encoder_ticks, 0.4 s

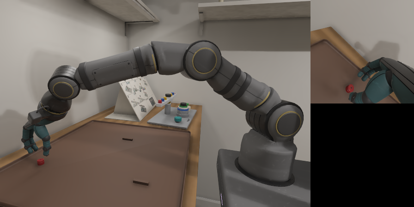R joints -21 50 1 57 -25 42 40, 659 197 46, 0 1 -100, 100 -9 0, 36, tips 12 15 104, 20 63 105, 5 64 105. Torso joints 475. Base. Camera 248 519 283, 26 -94 -23, -96 -27 3
1811,2614,2060,2695,1768,2524,2508,36,12,15,104,20,63,105,5,64,105,475,0,0,2048

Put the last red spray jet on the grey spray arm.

1810,2614,2057,2706,1766,2512,2513,33,12,18,104,20,61,105,5,62,105,475,0,0,2048
